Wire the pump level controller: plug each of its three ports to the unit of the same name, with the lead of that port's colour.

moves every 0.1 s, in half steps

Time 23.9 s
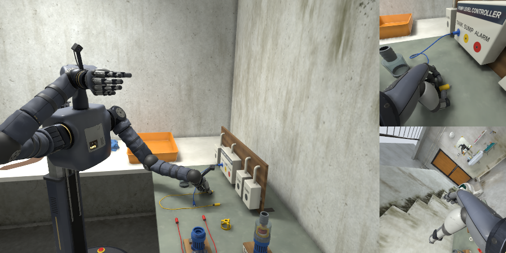C516 R451517445600499499499498400096t515488623i521606624m504606625r487607622l472604602e372564413 L534686570554584512521500402013t517473606i518433608m506456574r490460566l478461559e448650586

L500522500
L497514501
hold
L500502500
Lt500496500i500504500
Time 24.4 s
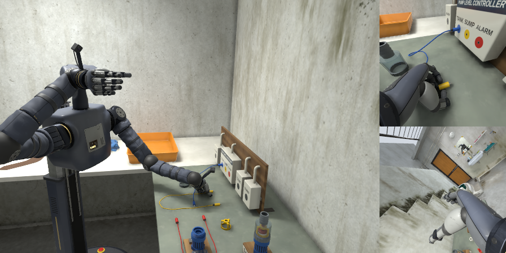C516 R451517445600499499499498400096t515488623i521606624m504606625r487607622l472604602e372564413 L533689570553584511521500402013t517473606i518433608m506456574r490460566l478461559e448650585

Lt500495500i500505500
Li500505500
Li500505500
Li501505500
Lt500499500i501505500
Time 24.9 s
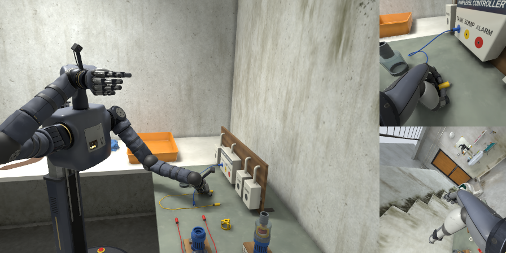C516 R451517445600499499499498400096t515488623i521606624m504606625r487607622l472604602e372564413 L534689570553584511521500402005t517468606i518440608m506456574r490460566l478461559e448650585

Li501505500
Li500503499
Lt501493497i501507496m500500498r500499498l501500498
Lt501488494i502511493m500500497r500500497
Lt501489495m500500497l501500497
